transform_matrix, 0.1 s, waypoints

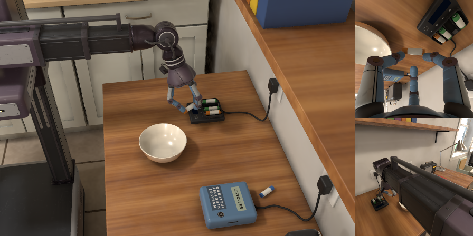R 128 714 120, 23 29 -93, -9 96 28, 37, tips 0 -30 146, 23 17 146, -18 10 144. Camera 1065 525 976, -71 11 -69, 15 99 0
matrix: -0.970 -0.087 0.229 0.128 -0.018 0.957 0.288 0.714 -0.244 0.275 -0.930 0.120; gripper: 0.037; thumb: 0.000 -0.030 0.146; index: 0.023 0.017 0.146; middle: -0.018 0.010 0.144

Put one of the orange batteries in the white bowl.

matrix: -0.963 -0.248 0.102 0.151 -0.210 0.933 0.291 0.688 -0.167 0.259 -0.951 0.114; gripper: 0.023; thumb: 0.000 -0.025 0.144; index: 0.018 0.010 0.144; middle: -0.017 0.010 0.144
